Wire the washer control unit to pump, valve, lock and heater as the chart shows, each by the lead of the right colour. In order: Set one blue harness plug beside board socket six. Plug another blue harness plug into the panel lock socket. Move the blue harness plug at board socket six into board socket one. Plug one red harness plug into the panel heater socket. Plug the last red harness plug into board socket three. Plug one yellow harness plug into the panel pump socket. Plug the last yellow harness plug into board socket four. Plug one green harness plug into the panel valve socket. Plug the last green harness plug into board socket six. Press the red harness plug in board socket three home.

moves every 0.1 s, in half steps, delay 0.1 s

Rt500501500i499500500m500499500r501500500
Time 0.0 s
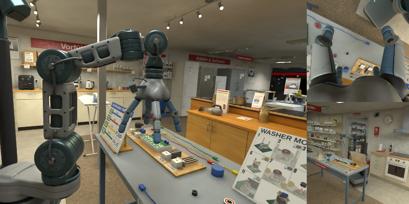C509 R500542385500600500481500598160t500407658i593500658m500593658r407500658e431497380

Rt500511501i497500500m500497500r503500500
Rt500513502i477500507m500477507r523500507
Rt500515501i477500506m500477506r523500506
Rt500516500i477500505m500477505r523500505
Rt500515499i477500503m500477503r523500503
Rt500513498i477500501m500477501r523500501
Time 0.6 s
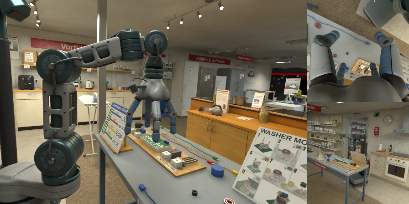C509 R500542385500600500481500598122t500428659i569500664m500569664r431500664e431497380

Ri477500500m500477500r523500500
Ri479500498m500477498r521500498
Ri483500498m500477497r517500498
Ri488500497m500478495r512500497
Ri491500497m500478494r509500497
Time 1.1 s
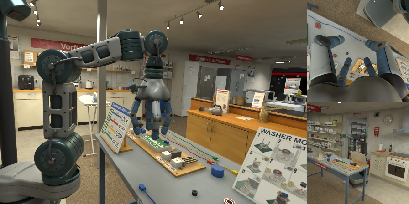C509 R500542385500600500481500598077t500438657i538500663m500534663r462500663e431497380

Ri493500497m500479492r507500497
Ri494500496m500480491r506500496
Ri494500496m500491499r506500496
Rm500481488
Ri498500499m500482488r502500499
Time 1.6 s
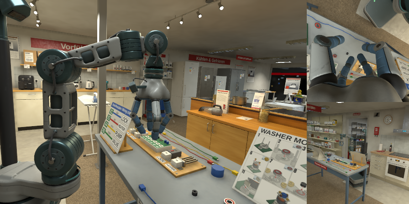C509 R500542385500600500481500598051t500438657i527500658m500508655r473500658e431497380

Rm500482487
Rm500484485
Rm500486486
Rm500490488
Rm500493490
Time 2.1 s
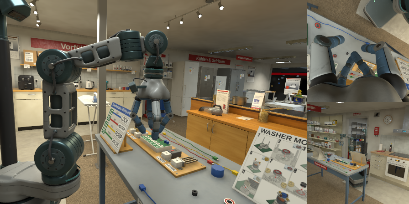C509 R500542385500600500481500598025t500438657i526500658m500482634r474500658e431497380

Rm500496492
Rm500497492
Rm500498493
Rm500499493
Rm500499493
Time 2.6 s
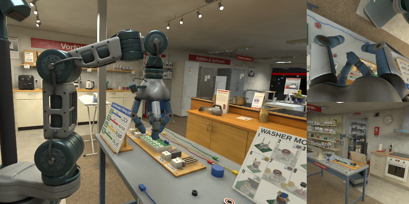C509 R500542385500600500481500598020t500438657i526500658m500477622r474500658e431497380

Rt500502500m500499493
Rt500526500m500499493
Rt500513506m500500493
Rt500520502m500500493
Rt500530493m500500493
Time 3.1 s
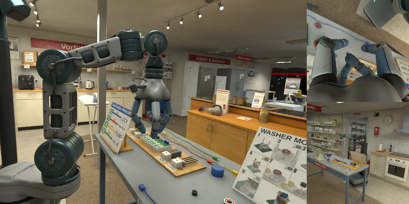C509 R500542385500600500481500598002t500454661i526500658m500476611r474500658e431497380

Rt500537487m500500493
Rt500533484m500500493
Rt500527484m500501492
Rt500523485
Rt500520486
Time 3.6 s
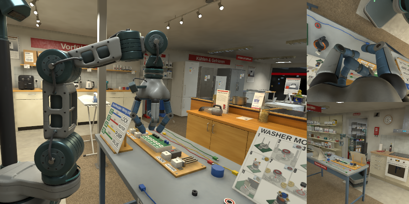C509 R500542385500600500481500598000t500502642i526500658m500476601r474500658e431497380

Rt500519485
Rt500517485
hold
hold
B501500502
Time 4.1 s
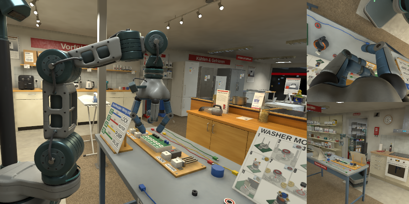C509 R500542385500600500481500598000t500520630i526500658m500481597r474500658e431497380

B506500512
B515500529
R502502503 B524501547
R503502505 B530502559
B531502560
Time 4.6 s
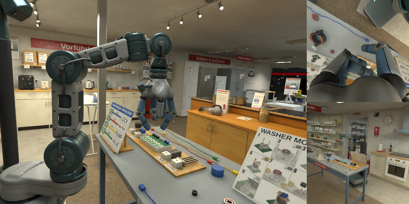C509 R506542400500600500471500596000t500521629i526500658m500481597r474500658e440497390

B528501552
B522501539
B513500523
hold
R499498494
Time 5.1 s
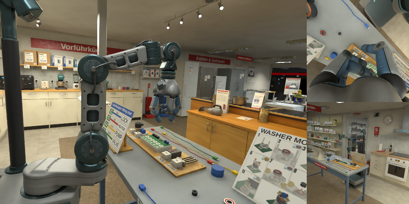C509 R514542423500600500457500590000t500521629i526500658m500481596r474500658e448497401

R500498496
hold
hold
hold
R497514495498514501500
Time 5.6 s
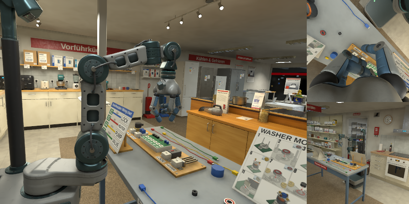C509 R514542422500600500457500590000t500521629i526500658m500481596r474500658e448497400

R495528491498528504500
R493534488496536505500
R495536487497540502500
R495538487497542502500
R494538485498542504500
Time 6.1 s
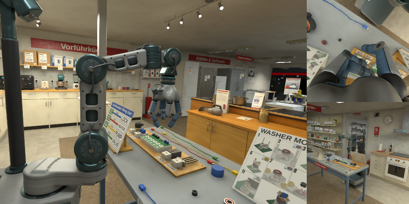C509 R512549420498600498483502599000t500521629i526500658m500481596r474500658e446497400

R494540485500542504500
R494540485500542504500e504500475
R493538488499544503500
R494538482500546504500
R494542485501546506500
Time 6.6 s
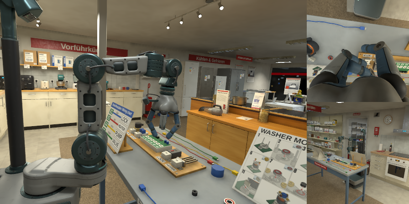C509 R511559416493600499522502598000t500521629i526500658m500481596r474500658e446497396

R494540490501546506500
R495538484501546506500
R494538482502548508500
R495538487503548510500
R495538487504550511500
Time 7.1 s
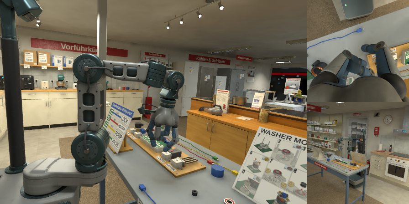C509 R509570412487599505560504580000t500521629i526500658m500481596r474500658e448497400

R493538483503552512500
R494538485502552515500
R494538485503554517500
R495538484504554519500
R494538482503556521500
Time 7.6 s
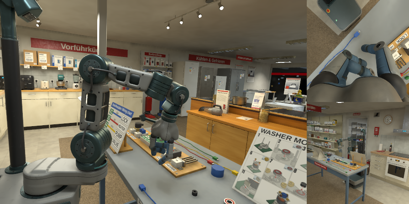C509 R507580409479597516589512544000t500521629i526500658m500481596r474500658e455498399

R494538482504556523500
R494540482503556526500
R494540482503558526500
R494538482503558529500
R492538482503558533500
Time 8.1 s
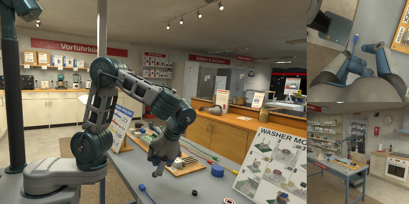C509 R505590405470590532594533496000t500521629i526500658m500481596r474500658e466501393

R493538481502560536500
R493538481503560537500
R492538482502558540500
R492538479503558542500
R493536481503554542500
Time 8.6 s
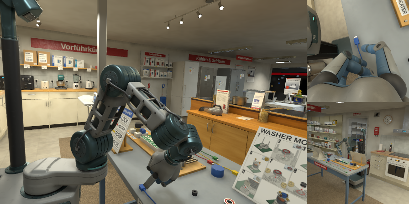C509 R503600401464577552564561454000t500521629i526500658m500481596r474500658e478509379

R492532482503548537500
R494520490501530525500
hold
hold
hold
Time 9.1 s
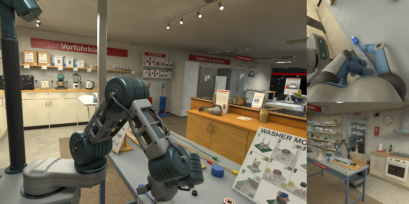C509 R502605398464568564533573441000t500521629i526500658m500481596r474500658e482514370

hold
R490508519
R481518539
R474526552
R474530552499498498500
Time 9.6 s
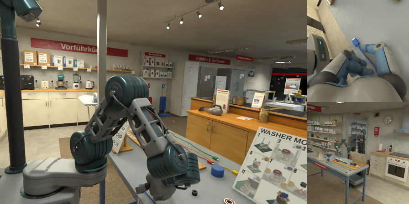C509 R500607403464568564534573441000t500521629i526500658m500481596r474500658e481512375

R478528543
R485524530
R492518514
R498512504
R500508500
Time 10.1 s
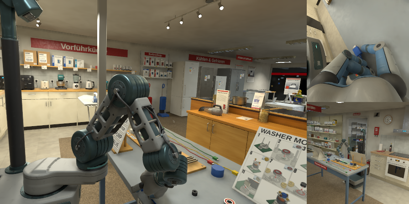C509 R495613411463568563535573441000t500521629i526500658m500481596r474500657e482512379

R500510500
R502510499500500500500
Rr498500501
hold
Ri499500500r497500502
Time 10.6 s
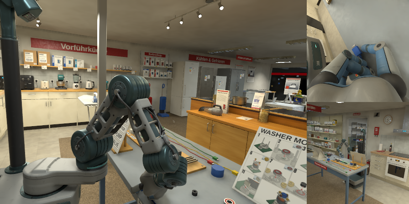C509 R495613411463568563535573442000t500521629i527500657m500481596r475500657e483513378

Rr496500503
R502506499
R500500500
R501496502r498500500
Rr497500499
R500498500500498500500
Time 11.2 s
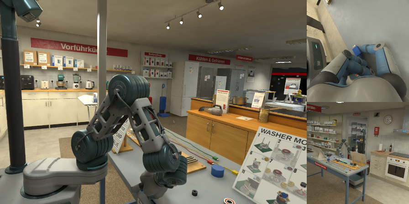C509 R495613411463568563535573441000t500521629i526500657m500481596r473500658e482512379

R500500500r500500499
Ri501500500r501500500
hold
hold
Ri490500500r509500501
Ri480500491r520500491
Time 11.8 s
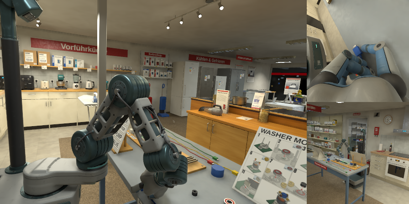C509 R495613411462568563535573442000t500521629i526500657m500481596r474500657e482512379

Ri480500491r520500491
Ri481500490r519500490
Ri481500489r519500489
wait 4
R496486505
R493472511
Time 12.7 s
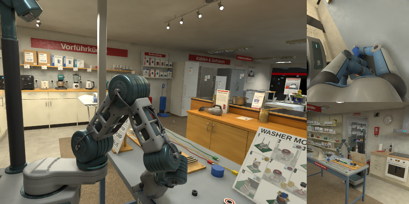C509 R495613411462568563535573442000t500521629i516500655m500481596r483500655e482512380

R488458519
R483450526
R476442539
R466436552
R458434563
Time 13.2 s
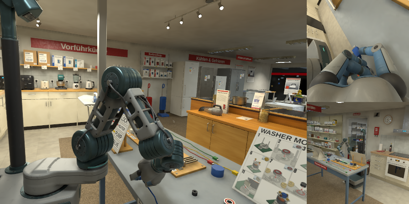C509 R491600419463569562535573441000t500521629i516500655m500481596r483500655e471504389

R453436571
R451440575
R447442577
R447442577
R451444575
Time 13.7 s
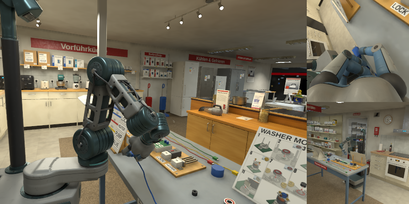C509 R479584437463569562536572441000t500521629i516500655m500481596r483500655e454498405

R462458559
R475470540
R482476529
R484478528
R483478531e476502491
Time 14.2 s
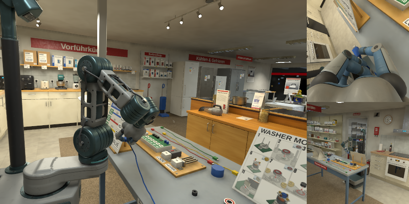C509 R470575450463569562535573441000t500521629i516500655m500481596r483500655e445497412

R484472548501498497500e471502470
R486460568500494493500e471502473
R504460588498486485500e494500490
R533470594495478475500e526498501
R562484587494470466500e552498514
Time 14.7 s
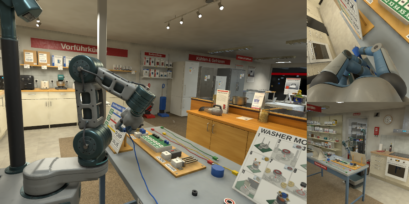C509 R469567466464573558545568442000t500521629i516500655m500481596r483500655e443497408

R577494578492464458500e557502531
R583500576492462454500
R586504573491462452500
R581504576489460453500
R571506583489460453500
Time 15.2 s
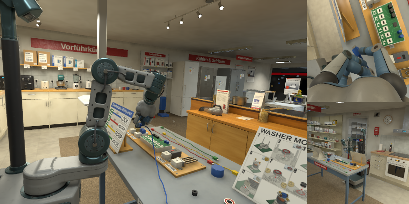C509 R489567485477588541582540459000t500521629i516500655m500481596r483500655e456499421

R555508595491460452500
R537508604491462452500
R515508607490462450500
R497510610490460450500
R485510610488460451500
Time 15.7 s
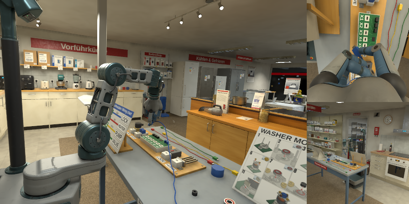C509 R500569510502596528600501490000t500521629i516500655m500481596r483500655e453501439

R481512608487460450500
R479520607487460450500
R478528603490460450500
R479546584490464455500
R480562562490468459500
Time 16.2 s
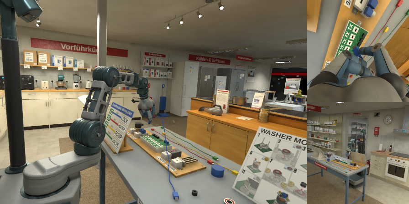C509 R496574537531592525589463527000t500521629i516500655m500481596r483500655e442505460

R485570539494476469500
R491568521495484480500
R495556507497492488500
R498544501
R500526500
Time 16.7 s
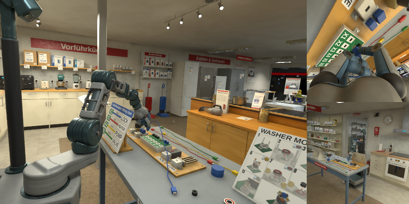C509 R493590545544586526575449542000t500521629i516500655m500481596r483500655e439509467

hold
hold
hold
hold
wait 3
R502506499
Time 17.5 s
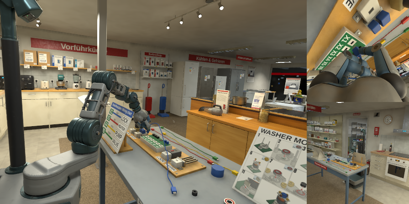C509 R494592545545586526575448542000t500521629i516500655m500481596r483500655e439509468

R504514500501500502500
R503518501
R502516499
R498512501
R500510500
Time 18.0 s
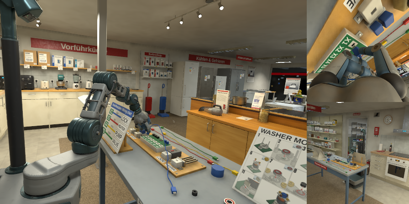C509 R494596545544586526575449541000t500521629i516500655m500481596r483500655e440510469

R500510500
R500510500
R500510500
R500510500
hold
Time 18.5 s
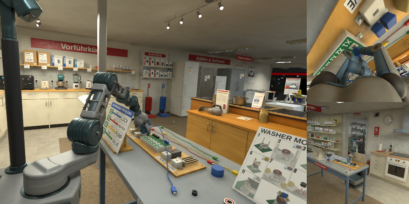C509 R494598545544586527575448541000t500521629i516500655m500481596r483500655e440510470

R500508500
hold
hold
hold
hold
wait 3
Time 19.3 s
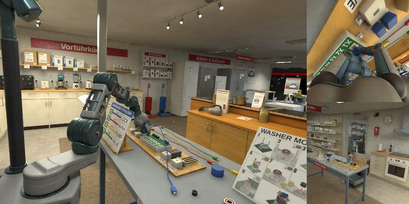C509 R494598545544586527575448541000t500521629i516500655m500481596r483500655e440511470

hold
hold
hold
hold
hold
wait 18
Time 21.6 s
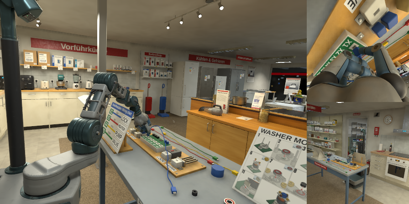C509 R495599545544586526575448541000t500521629i517500655m500481596r484500654e440511470

hold
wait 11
R497506499
hold
R497508499
hold
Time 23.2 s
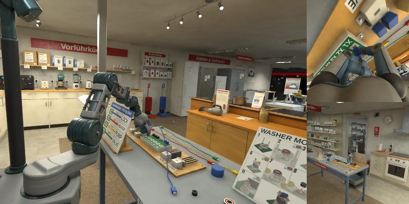C509 R494599545544586526575448541000t500521629i517500655m500481596r484500654e440510470

R496508500
hold
hold
R498508501498498501500
hold
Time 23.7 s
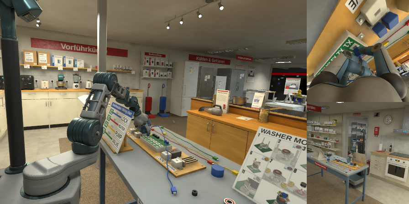C509 R494599544545585527575448541000t500521629i517500655m500481596r484500654e440510470

hold
R499506498
hold
hold
hold
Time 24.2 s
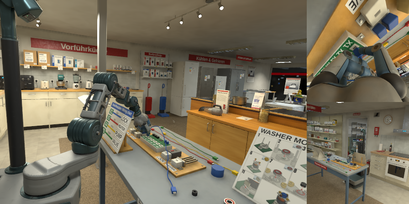C509 R494599545544586527575448542000t500521629i517500655m500481596r484500654e440510470

hold
hold
hold
hold
hold
hold
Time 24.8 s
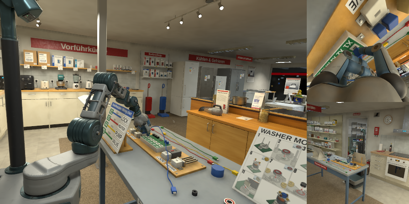C509 R494599545544586527575448542000t500521629i517500655m500481596r484500654e440510469

hold
hold
hold
hold
hold
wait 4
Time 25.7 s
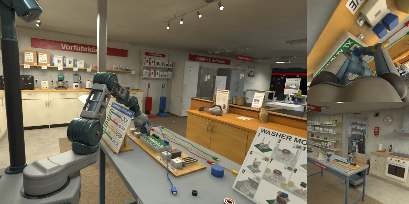C509 R494599545544586527575448542000t500521629i517500655m500481596r484500654e440510470

hold
hold
hold
hold
hold
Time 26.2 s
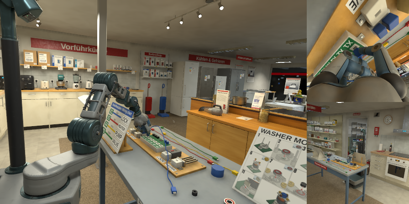C509 R494599545544586527575448542000t500521629i517500655m500481596r484500654e440510469

hold
hold
hold
hold
hold
hold
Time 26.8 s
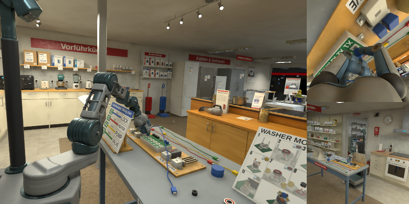C509 R494599545544586527575448542000t500521629i517500655m500481596r484500654e440510470

hold
hold
hold
hold
hold
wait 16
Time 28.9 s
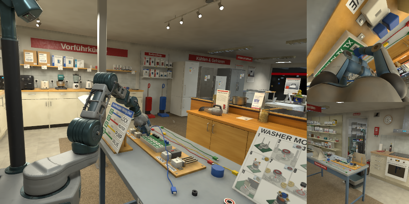C509 R494599544544586527575448542000t500521629i517500655m500481596r484500654e440510470

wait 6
R498498501
R498492501
R498488501
R500486500
R500488500
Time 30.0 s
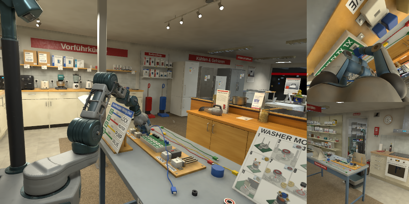C509 R494598545544586526575449542000t500521629i517500655m500481596r484500654e440510469

hold
hold
hold
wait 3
R501504497
R501508497
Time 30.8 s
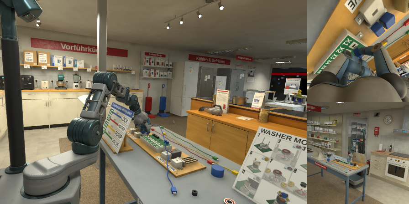C509 R494597545544586526575449542000t500521629i517500655m500481596r484500654e440510469

R499510498
R500510500
R500508500
R500508500
R499508498
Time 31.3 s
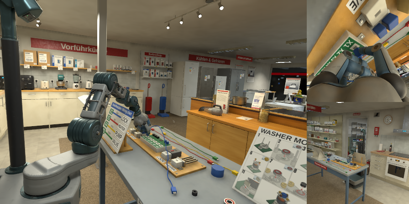C509 R494599544544586526575449542000t500521629i517500655m500481596r484500654e440510469

R497508499
hold
hold
R500504500
R500500500
R500498500
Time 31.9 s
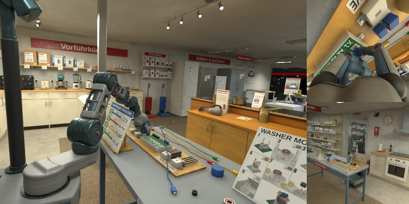C509 R494599544544586527575449542000t500521629i517500655m500481596r484500654e440510469

R500494500
hold
hold
hold
Ri491500500r509500500
Ri483500491r518500490
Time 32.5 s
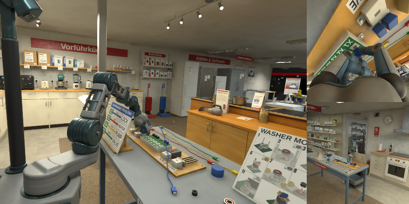C509 R494598544544586526575449542000t500521629i517500655m500481596r484500654e440510469

Ri482500490r517500490
Rr517500490
Ri481500490
Rr516500492
hold
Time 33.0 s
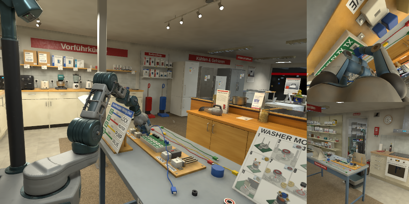C509 R494598544544586526575449542000t500521629i518500657m500481596r484500655e440510469

hold
hold
R502500499
hold
hold
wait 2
